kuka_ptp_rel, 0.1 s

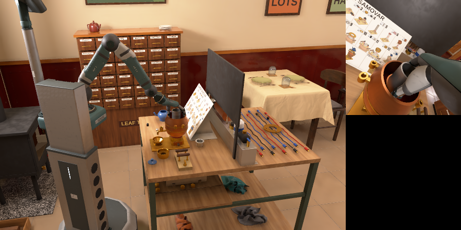R joints 62 28 123 -17 11, 338 -470 211, 18 -9 -98, 34 -93 15, 83, tips 16 8 127, 22 106 124, 3 106 125. Torso joints 703. Base. Camera -1167 -1005 974, 85 31 -43, 34 -94 -1

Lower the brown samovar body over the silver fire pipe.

PTP_REL {A1 0.01, A2 0.10, A3 -0.18, A4 0.08, A5 -0.01}
GRIP(87.2)
SET_thumb({thumb_x -0.7, thumb_y 4.9, thumb_z 1.0})
SET_index({index_x -2.0, index_y -3.8, index_z 0.9})
SET_middle({middle_x 1.0, middle_y -4.9, middle_z -0.1})
